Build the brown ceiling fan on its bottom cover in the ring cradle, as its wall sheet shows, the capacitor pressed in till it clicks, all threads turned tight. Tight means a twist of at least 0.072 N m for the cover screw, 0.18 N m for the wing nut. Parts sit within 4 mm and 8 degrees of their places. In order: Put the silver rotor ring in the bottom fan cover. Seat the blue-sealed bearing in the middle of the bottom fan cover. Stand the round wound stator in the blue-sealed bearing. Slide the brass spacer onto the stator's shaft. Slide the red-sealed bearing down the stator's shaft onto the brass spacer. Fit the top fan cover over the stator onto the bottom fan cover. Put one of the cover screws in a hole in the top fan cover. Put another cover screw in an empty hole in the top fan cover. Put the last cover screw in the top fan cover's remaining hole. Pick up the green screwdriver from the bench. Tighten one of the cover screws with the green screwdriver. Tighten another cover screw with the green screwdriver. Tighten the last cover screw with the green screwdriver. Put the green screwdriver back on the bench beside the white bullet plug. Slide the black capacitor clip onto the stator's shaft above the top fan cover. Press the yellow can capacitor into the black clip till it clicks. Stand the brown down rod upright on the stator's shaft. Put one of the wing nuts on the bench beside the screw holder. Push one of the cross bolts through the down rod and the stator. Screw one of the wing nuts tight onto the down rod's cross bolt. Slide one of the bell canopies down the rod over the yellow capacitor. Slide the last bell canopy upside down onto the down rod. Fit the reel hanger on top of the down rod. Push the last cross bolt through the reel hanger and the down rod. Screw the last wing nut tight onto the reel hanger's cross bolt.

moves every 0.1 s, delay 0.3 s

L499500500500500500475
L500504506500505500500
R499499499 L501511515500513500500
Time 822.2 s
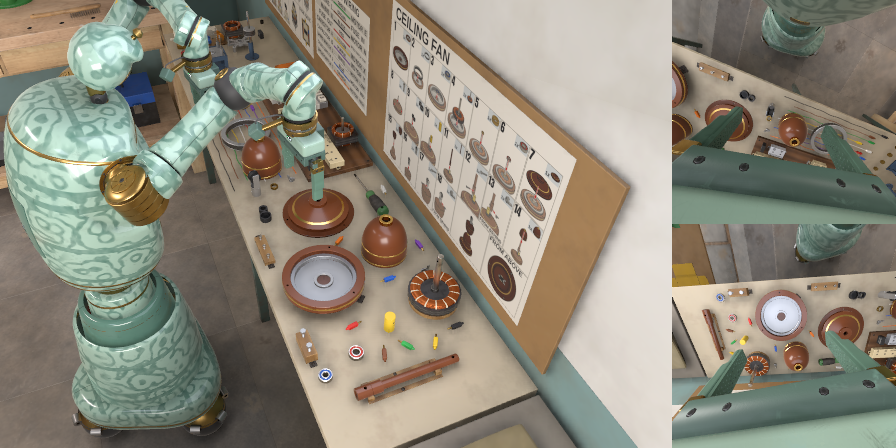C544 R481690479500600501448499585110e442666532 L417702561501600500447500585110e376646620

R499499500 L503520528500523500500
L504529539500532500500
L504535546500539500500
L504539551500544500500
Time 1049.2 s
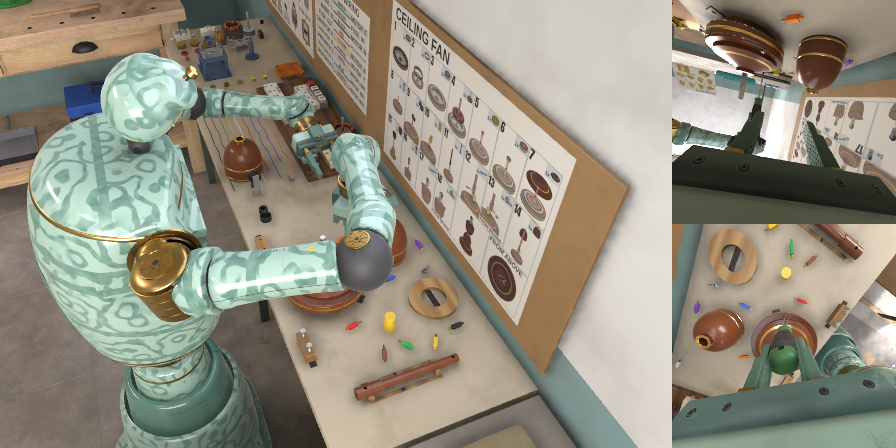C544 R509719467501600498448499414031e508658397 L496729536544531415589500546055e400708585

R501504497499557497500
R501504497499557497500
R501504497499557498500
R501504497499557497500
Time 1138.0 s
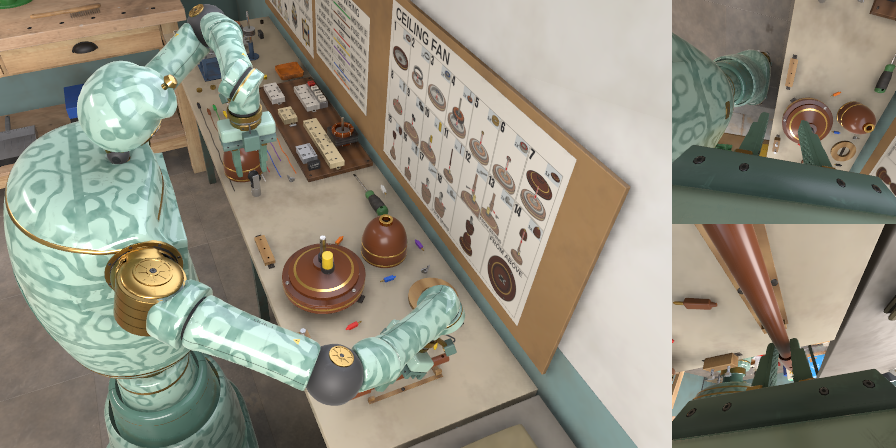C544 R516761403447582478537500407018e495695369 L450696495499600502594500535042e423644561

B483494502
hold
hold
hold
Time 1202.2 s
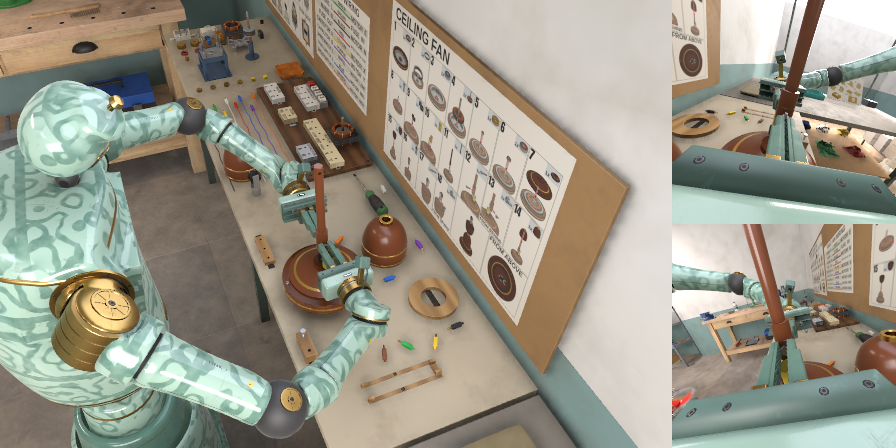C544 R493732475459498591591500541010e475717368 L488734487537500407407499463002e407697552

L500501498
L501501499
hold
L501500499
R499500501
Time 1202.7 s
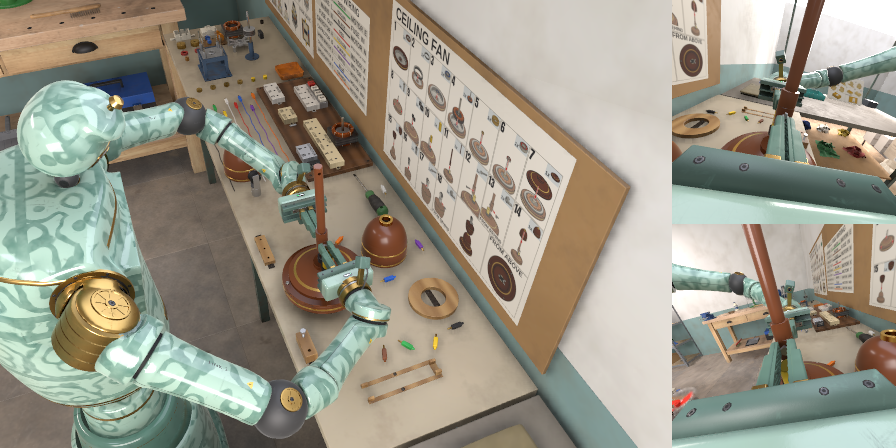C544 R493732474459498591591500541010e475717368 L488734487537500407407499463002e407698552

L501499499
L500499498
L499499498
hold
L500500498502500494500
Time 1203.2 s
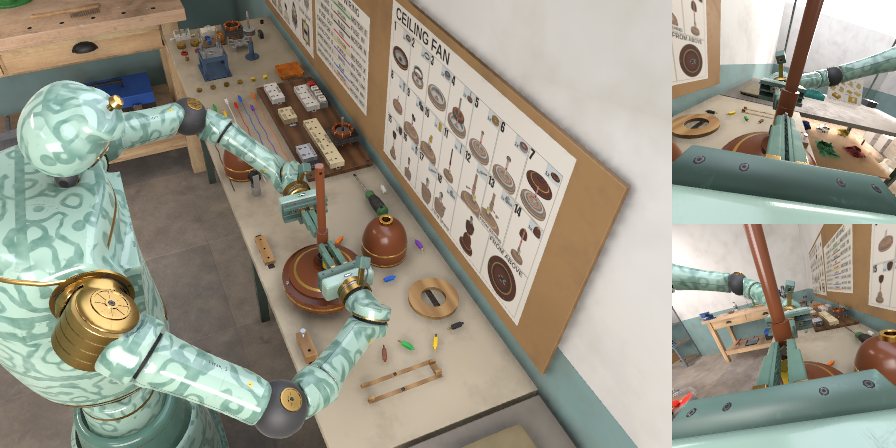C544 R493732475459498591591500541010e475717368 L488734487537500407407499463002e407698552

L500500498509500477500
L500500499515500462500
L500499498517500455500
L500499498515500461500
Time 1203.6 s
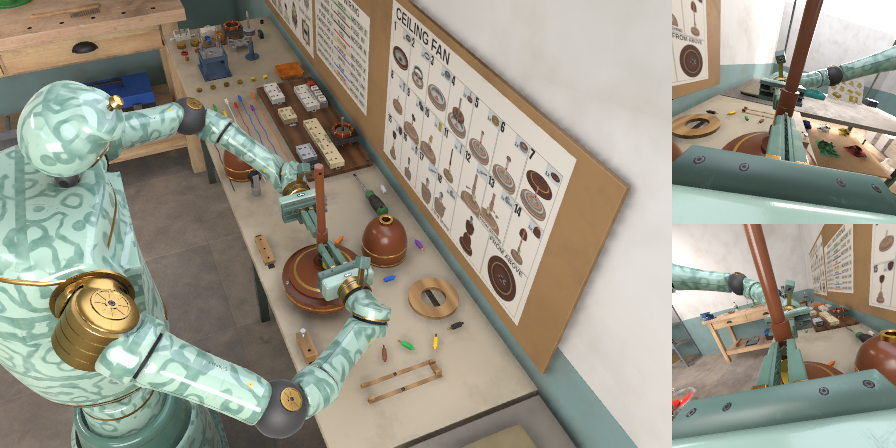C544 R493732475459498591591500541010e475717368 L488734487537500407407506463002e406699552

L500499499509500478500
L500500499
hold
hold
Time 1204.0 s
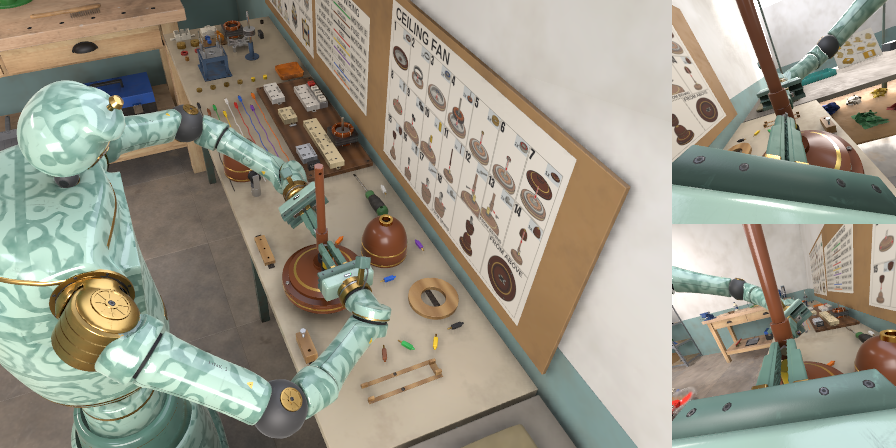C544 R493732474459498591591500541010e475717368 L488734487537500407424558470002e404704552

L499500502
L498500504
L498500504
hold
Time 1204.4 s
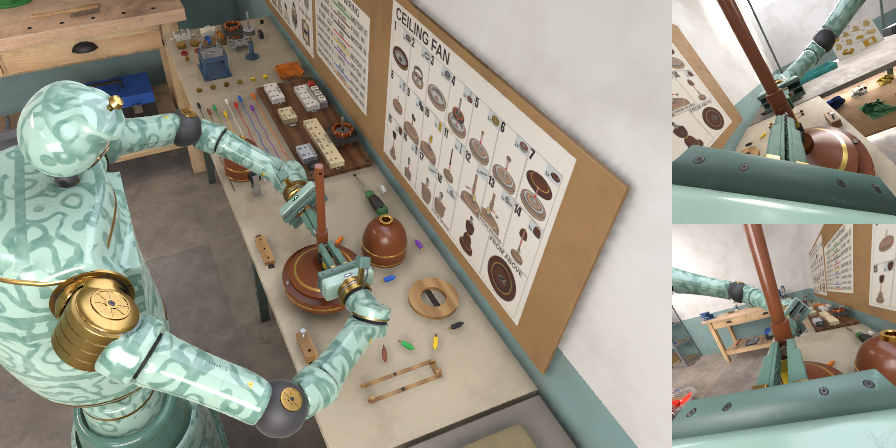C544 R493732475459498591591500541010e475717368 L488734487537500407428563471002e403706552

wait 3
L499500502e497506499
L499500500e496507499
hold
hold
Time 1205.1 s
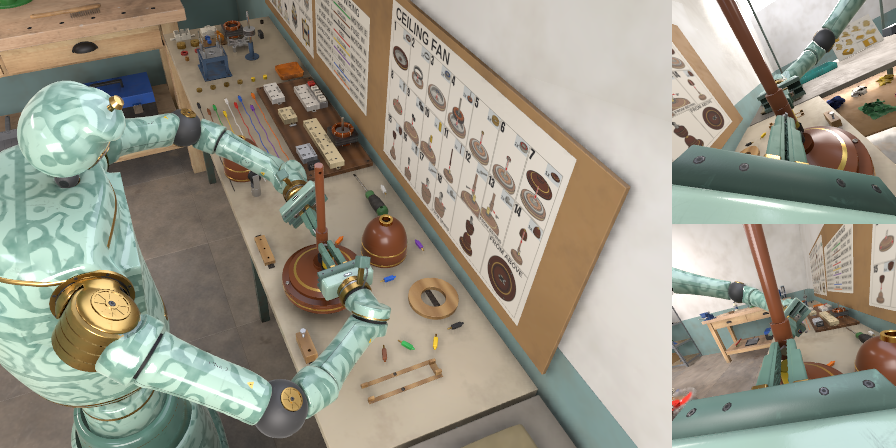C544 R493732475459498591591500541010e475717368 L488734487537500407428563471002e402706552

hold
L499500501500500499539
hold
hold
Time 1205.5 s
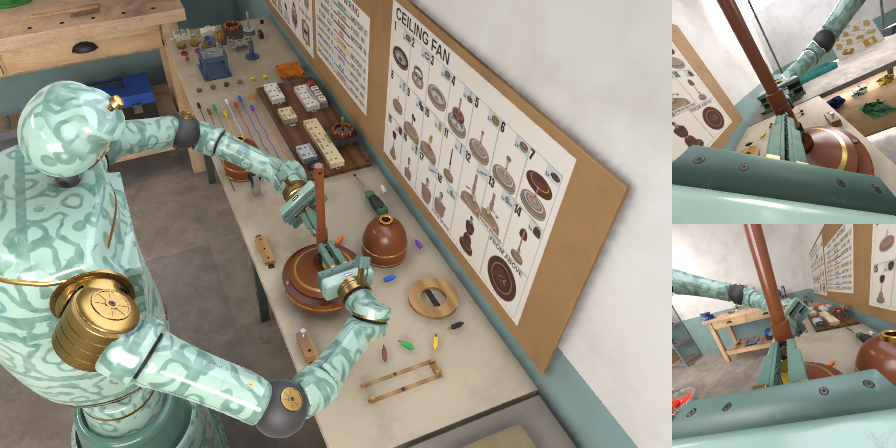C544 R493732475459498591591500541010e475717368 L488734487537500407428563471002e402708551

hold
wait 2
L500499499496500511500e499502499
L499499499488500531500
L499500499482500545500
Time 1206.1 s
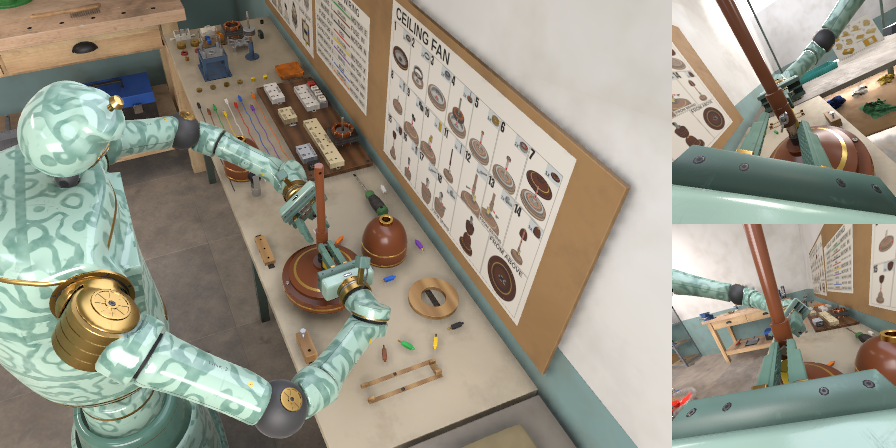C544 R493732475459498591591500541010e475717368 L488735487537500407428564471041e401708551

L499500500480500550500
L499500500480501550500
L499499500480501550500e507486502
L499499500481500551500
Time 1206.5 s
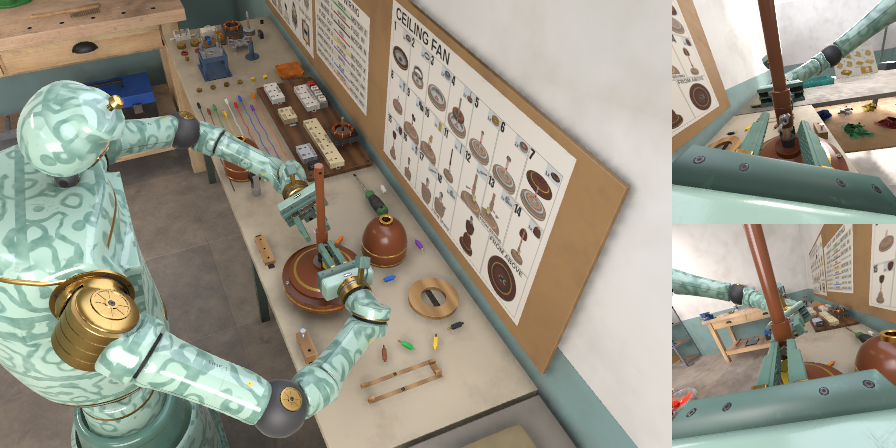C544 R493732475459498591591500541010e475717368 L488734487537500407411528464041e402707552

L499499500481500551500
L499499500480500550500
L499499499480500550500e508486500
L499499499481500551500
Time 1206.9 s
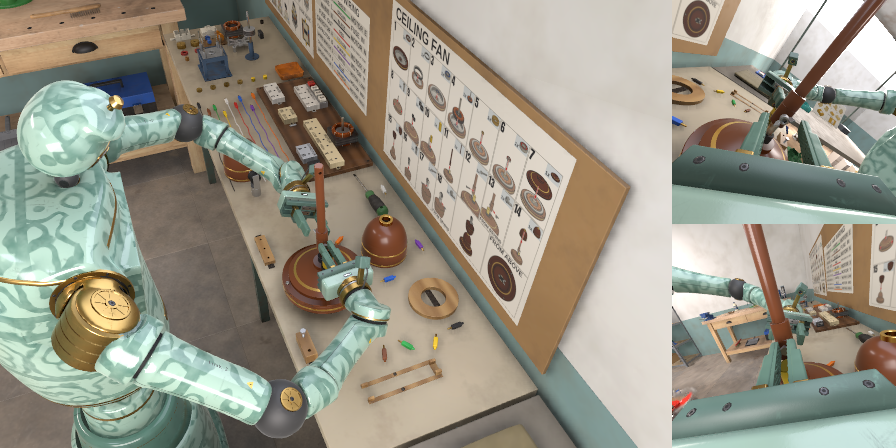C544 R493732475459498591591500541010e475717368 L487734487537500407423444469041e405701553

L500499500481500551500
L500499500480500550500
L499499500480500550500e510486497
L499499500480501550500
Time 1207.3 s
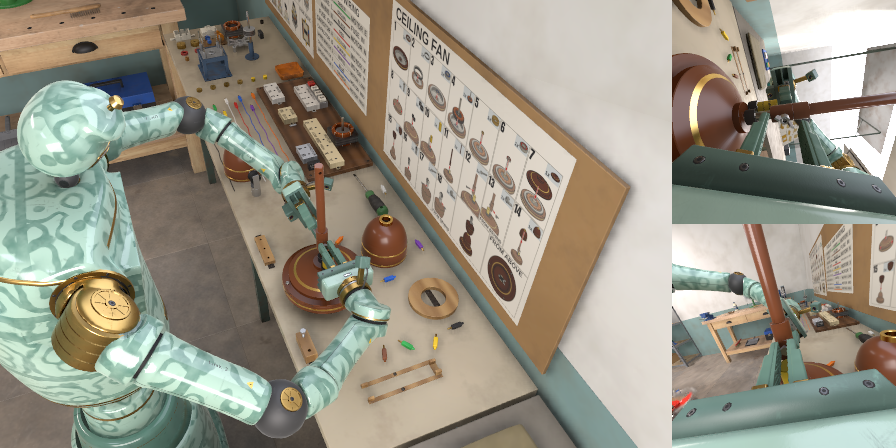C544 R493732475459498591591500541010e475717368 L487734487537500407483402493041e408695553

L500499500480501550500
L500499500481500550500
L500499500481500551500e503495499
L500499500480500551500e500501500
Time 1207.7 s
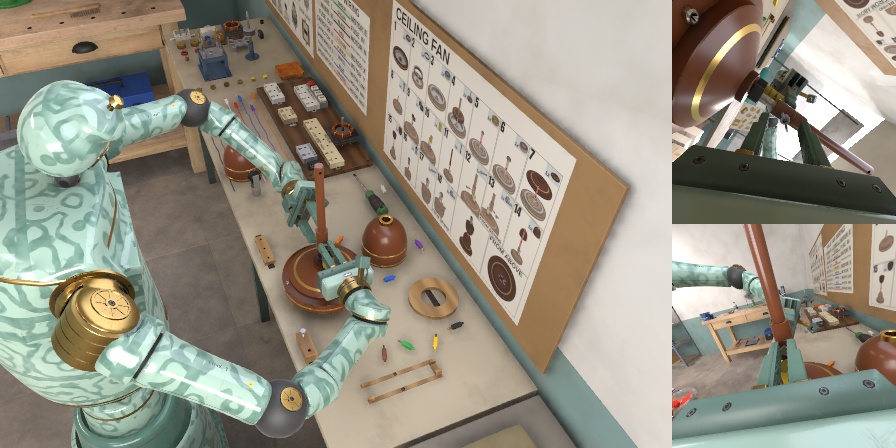C544 R493732475459498591591500541010e475717368 L487734487537500407544412518041e410691552

L500500500480500550500e500502500
L500499500480501550500e501500499
L500499500480501550500e501500499
L501499500480500550500e501500499
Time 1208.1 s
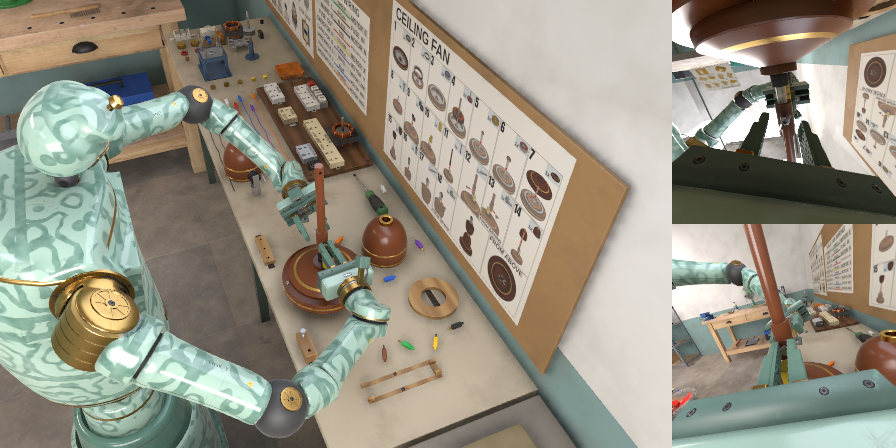C544 R493732475459498591591500541010e475717368 L488734487538500407591481537041e412689551

L500500500480500551500e500502500
L500500500480501551500e500501500
L500501500480501550500e501500499
L500500500480500550500e501500499
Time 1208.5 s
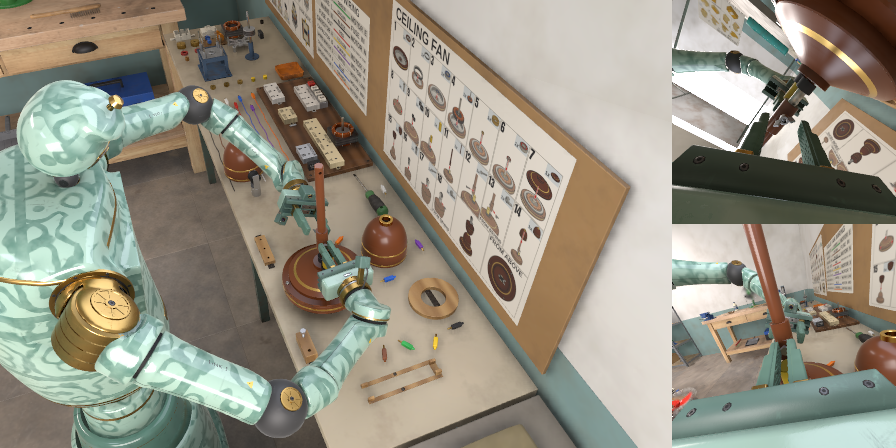C544 R493732475459498591591500541010e475717368 L488734487537500407582547533041e412689551

L500500500480500551500e500500500
L499500500480500551500e499502501
L499501499480500550500
L499500500480500550500
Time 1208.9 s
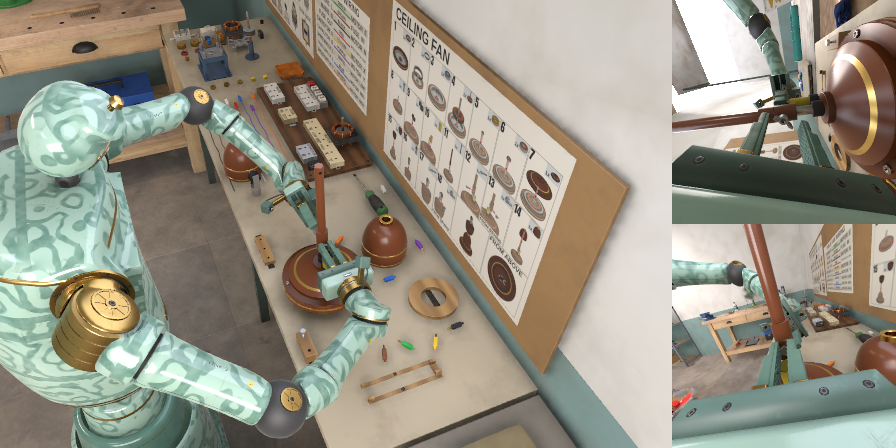C544 R493732475459498591591500541010e475717368 L488734487537500407527596511041e413689550

L499500499480501550500
L500500500485500540500
L500499500492500520500
hold
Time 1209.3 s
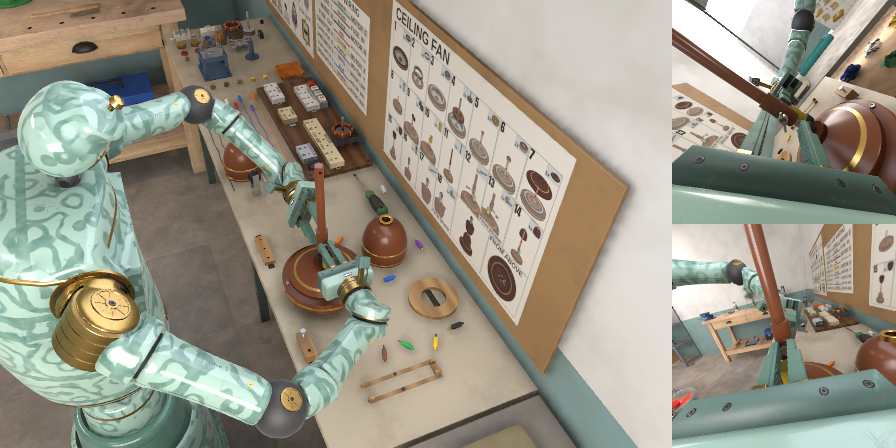C544 R493732475459498591591500541010e475717368 L488734487537500407456588482041e414687550

L499500500500500500500
hold
hold
L500499500500500500460
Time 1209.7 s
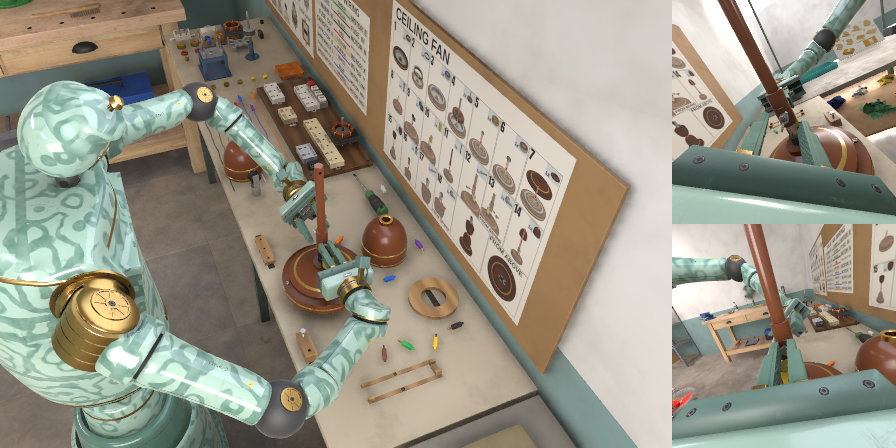C544 R493732475459498591591500541010e475717368 L488734487537500407428563471041e416685548

hold
hold
hold
hold
hold
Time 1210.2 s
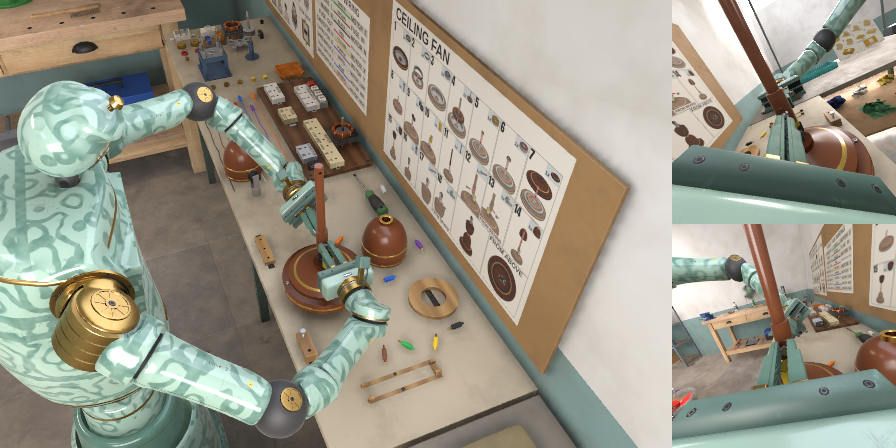C544 R493732475459498591591500541010e475717368 L488734488537500407428563471002e416685548

L499499499505500488500
L499499499513500468500
L500499499518500452500
L500499500520500447500
L499499500521500447500
L499499499521500447500
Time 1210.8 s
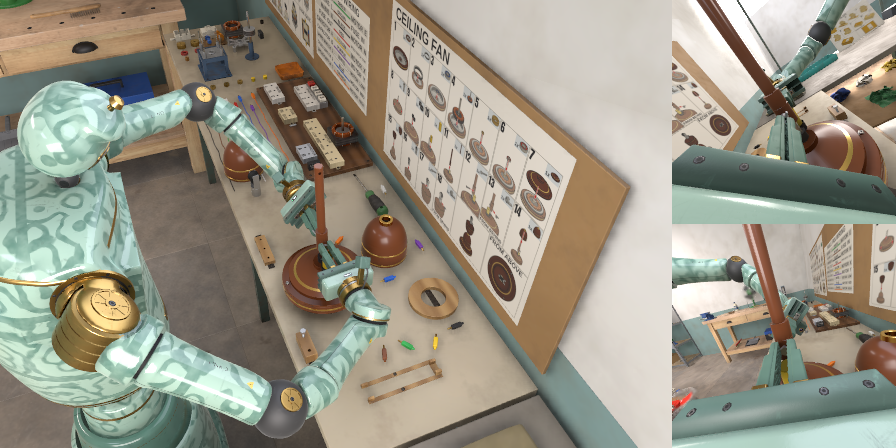C544 R493732475459498591591500541010e475717368 L488734487537501407442579477002e414686549

L499499499521500446500
L499499499521500446500
L499500499521500447500e493511501
L499500499521500447500
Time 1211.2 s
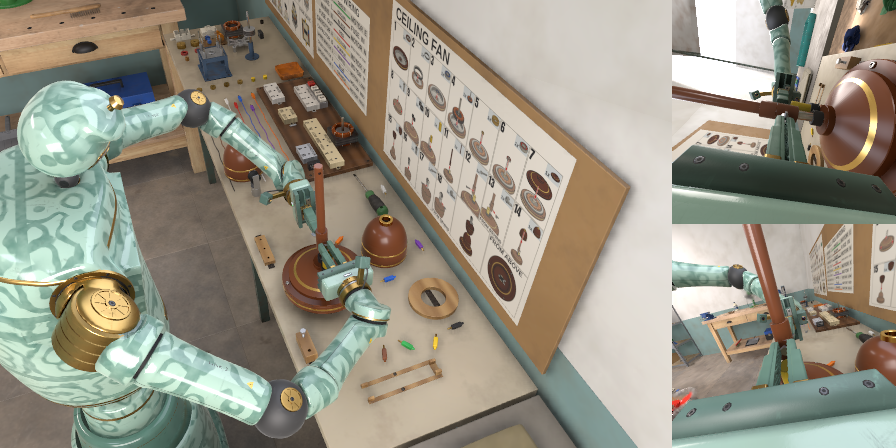C544 R493732475459498591591500541010e475717368 L488734487537500407514599506002e410692552

L499500499521500447500
L499500499521500447500
L499500499521500447500
L499501499521499446500
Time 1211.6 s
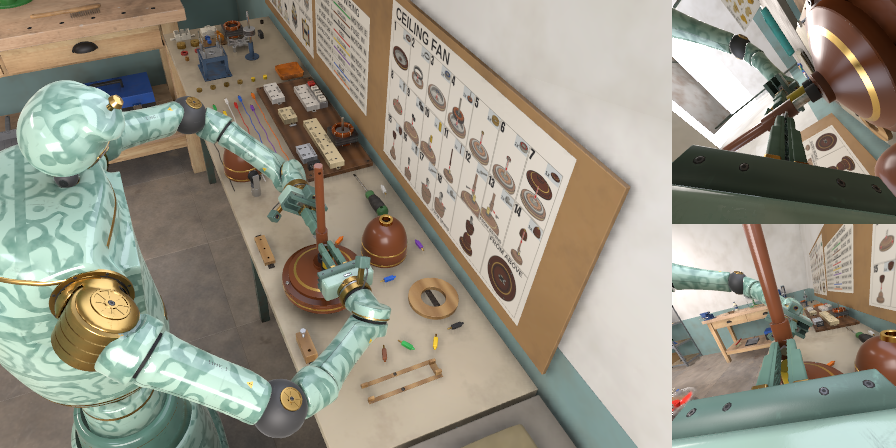C544 R493732475459498591591500541010e475717368 L488734487537500407582546533002e406699552

L499501499521499446500
L499501499521500447500
L500501499521500447500e496511498
L500501499520500447500
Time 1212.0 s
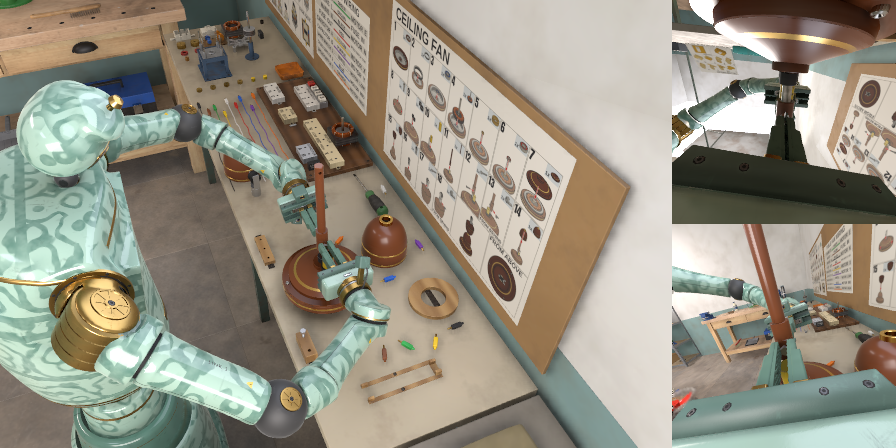C544 R493732475459498591591500541010e475717368 L487734487537500407587466535002e402705552

L500500499520500447500
L500500499521500446500
L500500499521499446500
L500500499520499446500
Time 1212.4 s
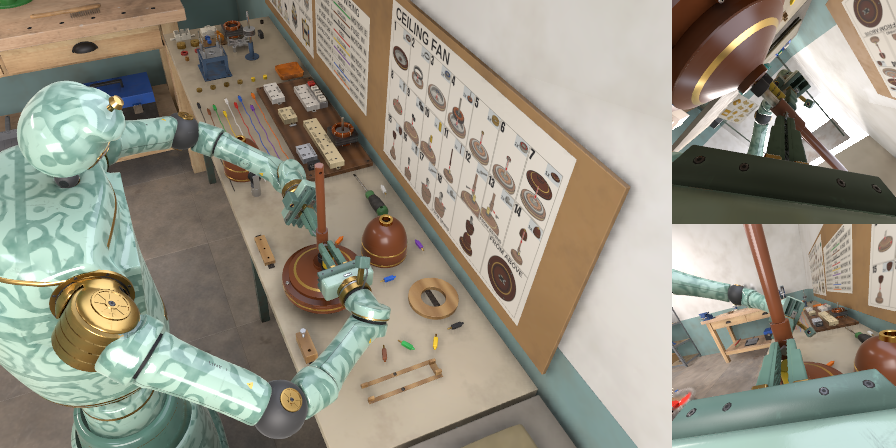C544 R493732475459498591591500541010e475717368 L487734487537500407545412517002e400709551

L500500499520500447500e498509494
L501499500521500447500
L501499499521500446500
L501499499520500446500
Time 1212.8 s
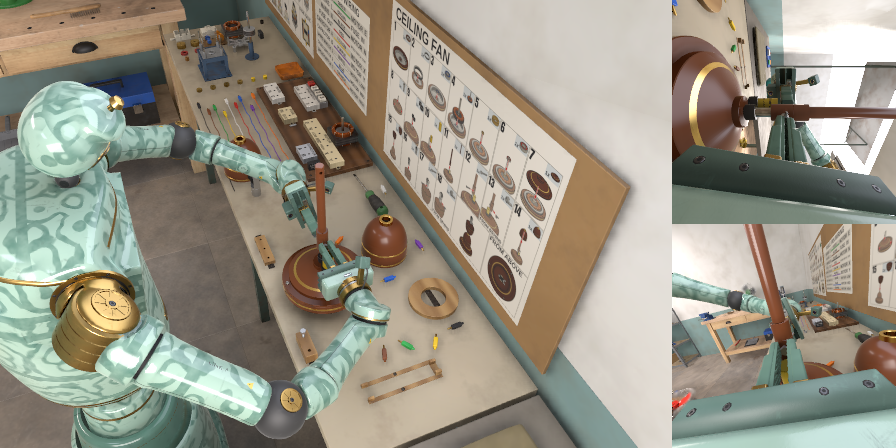C544 R493732475459498591591500541010e475717368 L487734487537500407470406487002e398715550

L501499499520500446500
L501499500520500446500
L500498499520500446500
L500498499520499447500
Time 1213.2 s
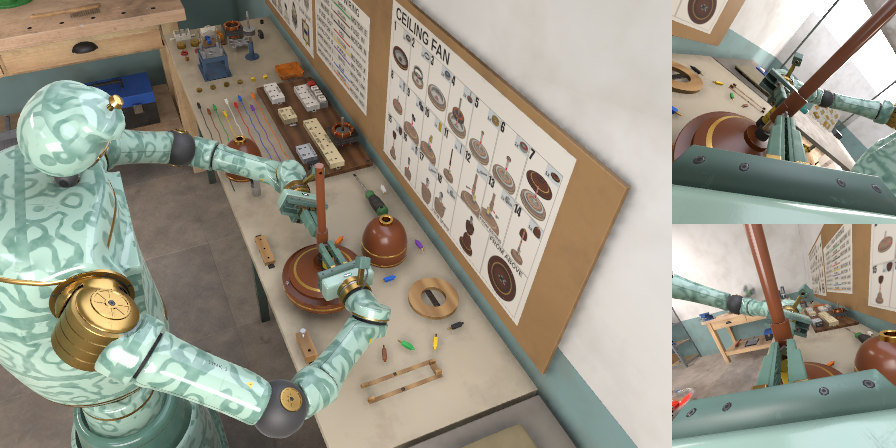C544 R493732475459498591591500541010e475717368 L488735487537501407415460466002e397718547

L500498499520500447500e499506496
L500498499520500446500
L500498499516500457500e499510492
L500498499508500478500
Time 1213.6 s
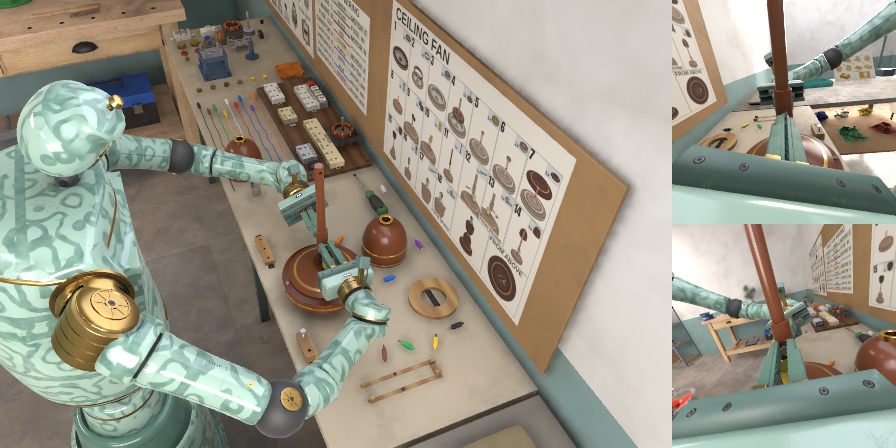C544 R493732475459498591591500541010e475717368 L488735487537501407415540466002e396723544

hold
hold
L499499499
L499499499500500500539
